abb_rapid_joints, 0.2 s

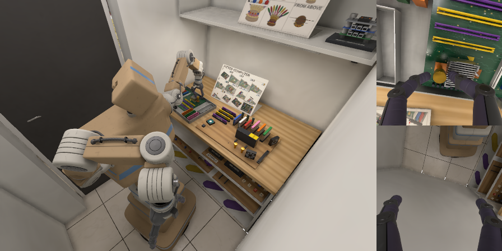R joints 153 4 -146 69 -85 72 35, 404 -243 379, 0 0 -100, 0 100 0, 126, tips 0 -74 146, 0 74 147. L joints 30 124 -109 80 -17 39 64, -64 733 72, 0 0 -100, -100 8 0, 29, tips 0 23 146, 0 -22 147. Torso joints 479. Base. Camera 560 -347 953, -40 59 -70, 84 54 -3
T_ROB_R: MoveAbsJ [152.5,3.5,-145.9,68.7,-84.8,71.6,35.0], vmax, fine, tool0;
T_ROB_R: g_MoveTo 126.1;
T_ROB_R: Set_thumb [0.0,-74.4,146.1];
T_ROB_R: Set_index [0.0,73.6,146.7];
T_ROB_L: MoveAbsJ [30.5,124.5,-108.8,80.2,-16.7,38.9,63.7], vmax, fine, tool0;
T_ROB_L: g_MoveTo 29.0;
T_ROB_L: Set_thumb [0.0,23.2,145.8];
T_ROB_L: Set_index [0.0,-22.5,146.5];
Set_torso [479.1];
Set_base [0.0,0.0,0.0];

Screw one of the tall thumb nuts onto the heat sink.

T_ROB_L: MoveAbsJ [29.1,124.3,-109.4,80.2,-14.4,39.3,58.2], vmax, fine, tool0;
T_ROB_L: g_MoveTo 19.1;
T_ROB_L: Set_thumb [0.0,18.3,145.9];
T_ROB_L: Set_index [0.0,-17.5,146.5];
Set_base [0.0,-0.1,0.0];
